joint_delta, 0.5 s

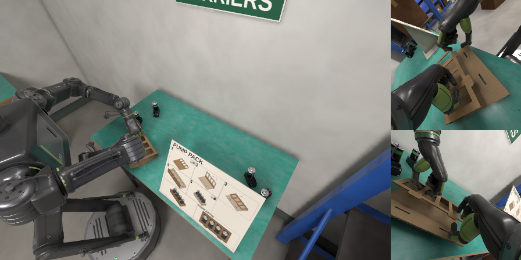R joints 74 -13 -133 117 -162 115 -38, 306 58 856, 42 2 -91, 91 3 42, 16, tips 17 25 107, 17 69 108, 7 43 74, -10 41 66, -22 40 59. L joints 42 60 -68 109 91 -53 -49, 354 179 834, -5 0 -100, -9 100 0, 2, tips 18 -34 106, 18 -60 108, 6 -44 67, -10 -41 60, -22 -40 54. Torso joints 464. Base. Camera 374 -597 1675, 29 58 -76, 87 -49 -5

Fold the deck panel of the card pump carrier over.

R434508522494517482479501t500500500i500501500m500500500r500500500l501499501 L487505495509472527500498t501487493i502515491m500499498r500499499l500499498 B500500500
